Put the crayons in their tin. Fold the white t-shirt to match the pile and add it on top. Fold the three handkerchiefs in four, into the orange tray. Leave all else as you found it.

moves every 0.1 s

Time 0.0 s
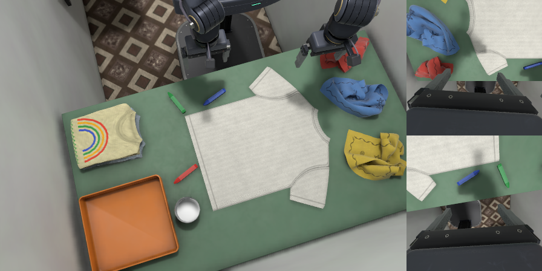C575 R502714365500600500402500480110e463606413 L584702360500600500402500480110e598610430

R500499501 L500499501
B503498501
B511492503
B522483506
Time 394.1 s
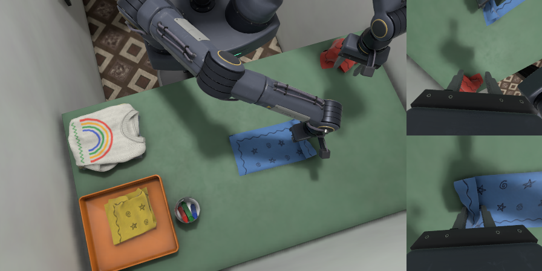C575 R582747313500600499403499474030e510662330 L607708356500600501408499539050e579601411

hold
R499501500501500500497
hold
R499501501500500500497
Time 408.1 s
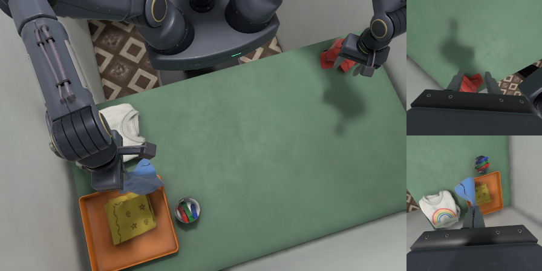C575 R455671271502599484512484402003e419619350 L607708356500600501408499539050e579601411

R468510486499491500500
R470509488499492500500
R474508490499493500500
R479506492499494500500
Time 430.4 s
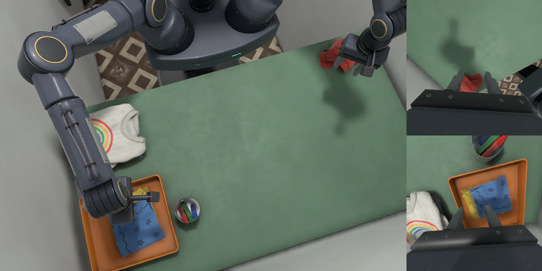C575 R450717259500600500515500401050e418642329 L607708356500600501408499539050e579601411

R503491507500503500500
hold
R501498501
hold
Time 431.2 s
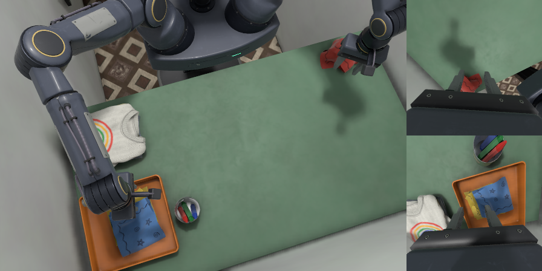C575 R452714262502600501511500401049e418640330 L607708357500600500406500534043e579601412

R512489510500503495500 L501503508500488500493
R515488512500503494493 L501505509500485500493
R517487514500503494500 L500505511500484500494
R517486514500504493500 L501505511500484500500
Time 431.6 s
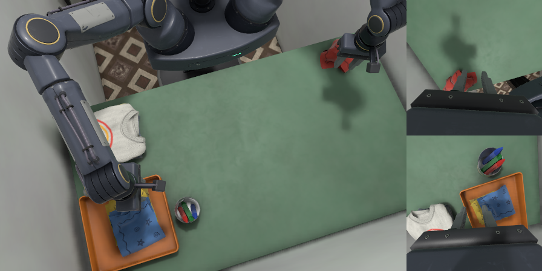C575 R458710266510600500507500400036e417636334 L607710360500600500401500514034e579601413

R517486514500504493500 L501505511500484500500
R517487514500503493500e495495508 L501505511500483500500
R518486514501504493500e495496508 L501505511500483500500
R518486514501504493497 L501505511500483500500
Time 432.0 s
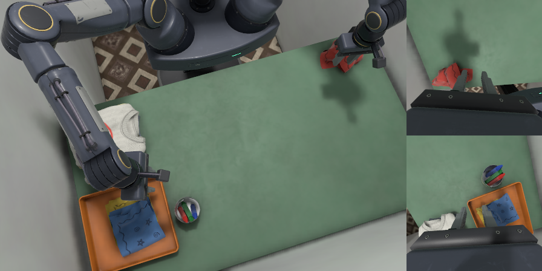C575 R467703273521598500500500400036e415633338 L608713365500600500401500486034e579601415

R518486514500503493500 L501505510500483500500
R518487514500503493500 L501506511500484500500
R519487513500503492500 L501506511500484500500
R519489512500502491500 L501508512500483500500e497499496
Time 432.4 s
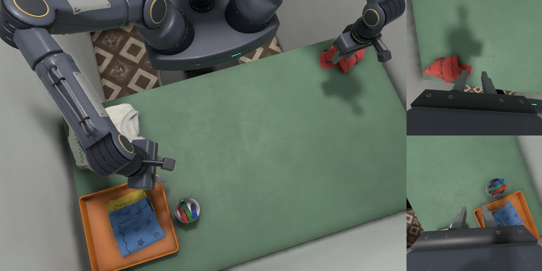C575 R475698278532595499496500400036e413629343 L608716369499600500408500461034e579601416

R520489511499502491500 L501510512500483500500
R522490510499501491500 L502511512500483500500
R523490510500501490500 L503511513500483500500
R523490510500501490500 L503511512500483500500
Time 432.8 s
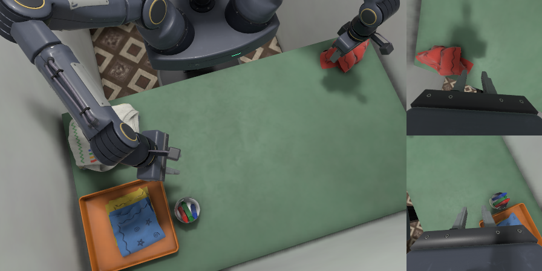C575 R484694282544590497494500400033e412628346 L609720374499600500419500441034e579601413

R521491510499501490500 L502511512500484500500
R522491510499501490500 L502511512500484500500
R522491510499501490500e494504501 L502511512500484500500
R521491509499500491500 L502511511500485500500
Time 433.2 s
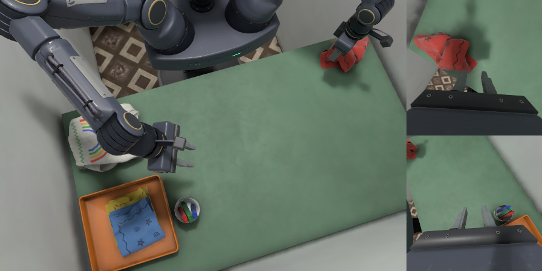C575 R494690287558581495492500400033e410628347 L610726379499600500439500421034e579602409

R518492508499500492500 L502510510500486499500
R513494506500501494500 L501506508500490500500
R508496505500501496500 L501504505500494500500
hold
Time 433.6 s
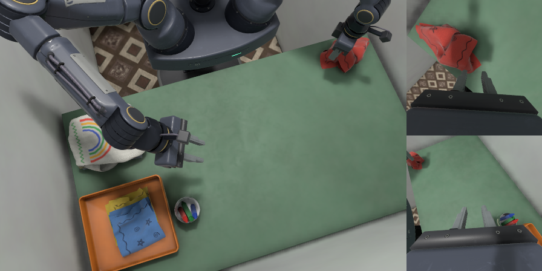C575 R499688289564577495491500400033e409629348 L611729382500600500450500413034e580602406

R501499501 L500500501
hold
R500499501
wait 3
R499499500
hold
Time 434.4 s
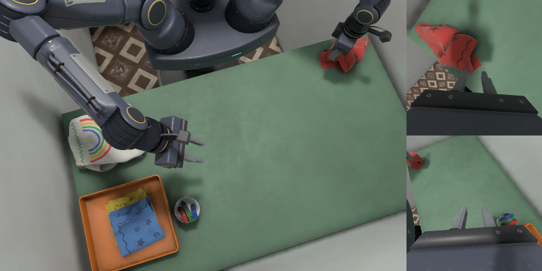C575 R499688288564577495491500400033e409629347 L611729382500600500450500413034e580602405

hold
hold
L500503501499500500497
L499507501
L499513501
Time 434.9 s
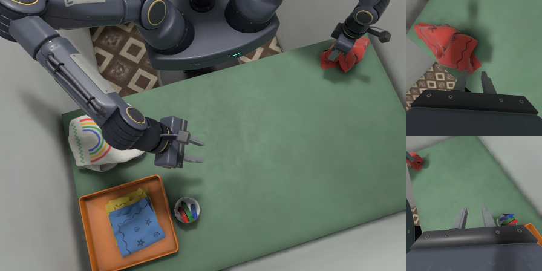C575 R499688288564577495491500400033e409629347 L610731382500600500450499413031e581603404

L499517500
R500500501 L499520500
L499519500
L498514500
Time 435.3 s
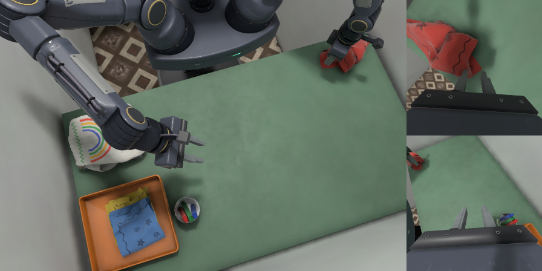C575 R499688288564577495491500400033e409629347 L610739382500600500450500413031e586607396

L499508500
L499504501500500500500
hold
hold
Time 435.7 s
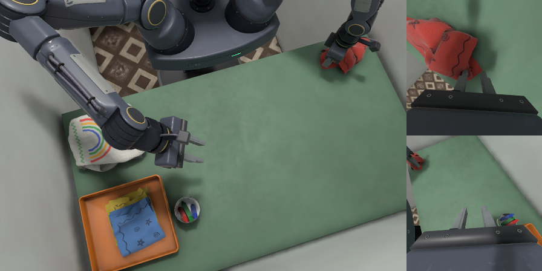C575 R499688288564577495491500400033e409629347 L610742381500600500450500413031e588609394

hold
L500501501
L501503501
L500506501
L500509500
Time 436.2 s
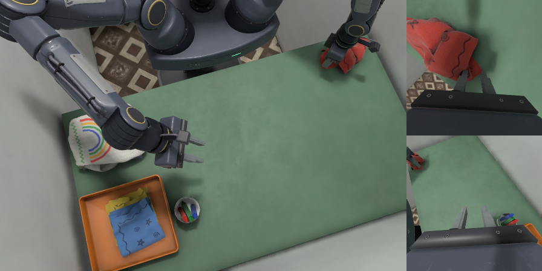C575 R499688288564577495491500400033e409629347 L610743381500600500450500413031e589610393

L500511501
L500510501
L499507501
L500504500
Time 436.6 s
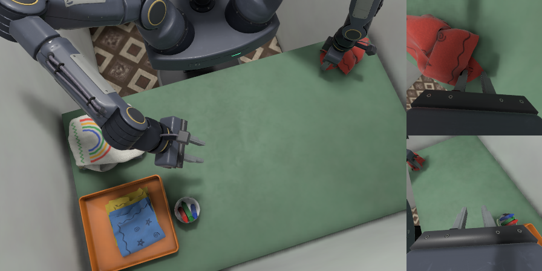C575 R499688288564577495491500400033e409629347 L610747381500600500450500413031e593613390

hold
hold
hold
hold
L500502501500500500497
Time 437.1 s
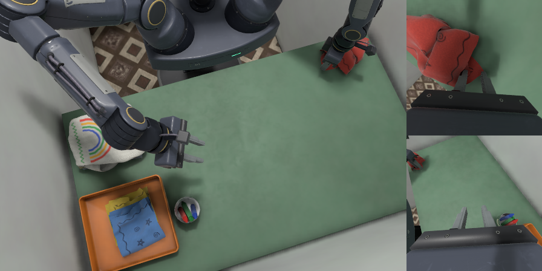C575 R499688288564577495491500400033e409629347 L610747381500600500450500413031e592613390

hold
hold
L500502501499500501500
L499502500499500501497
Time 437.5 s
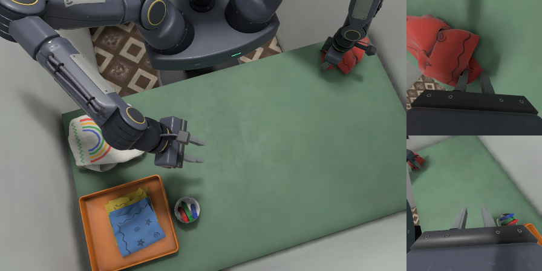C575 R499688288564577495491500400033e409629347 L610747382500600500450500413028e593613390

hold
L499502500500500501497
hold
L499502500499500501497
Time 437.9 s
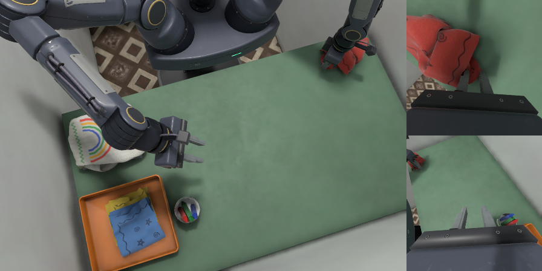C575 R499688288564577495491500400033e409629347 L610747381500600501451501413023e592613390

hold
L499502501499501500497
hold
L499502500500500501497
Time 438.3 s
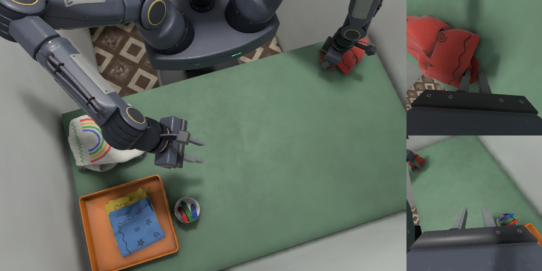C575 R499688288564577495491500400033e409629347 L610747382501600500450500413018e592613390

hold
L499502500500500501497
hold
L499502500499500501497
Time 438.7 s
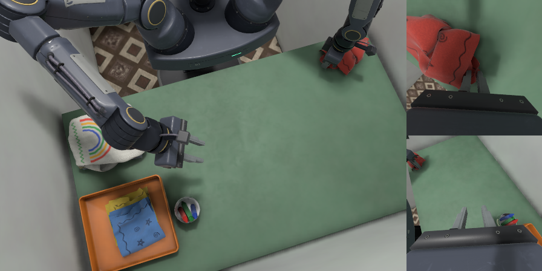C575 R499688288564577495491500400033e409629347 L610747382500600501450501413013e592613390

hold
L499502501499500501497
hold
L499502500500500500497
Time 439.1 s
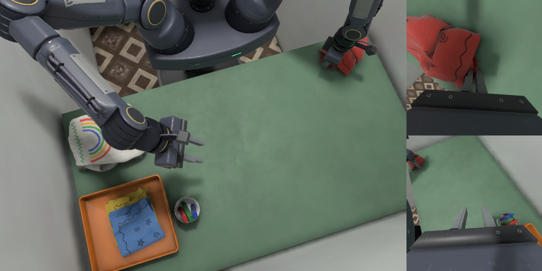C575 R499688288564577495491500400033e409629347 L610747381500600500450500413007e593613390

hold
hold
hold
L499499500500501501497
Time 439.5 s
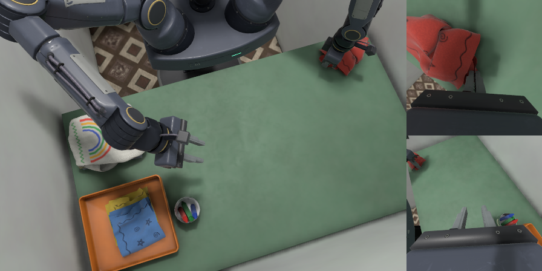C575 R499688288564577495491500400033e409629347 L610747381500600500451500413002e592613390

R501499501 L499495499
R501499502500500499500 L499489497
R501499502 L498484496499501500504
R501499502500500499500 L497478494500502500500
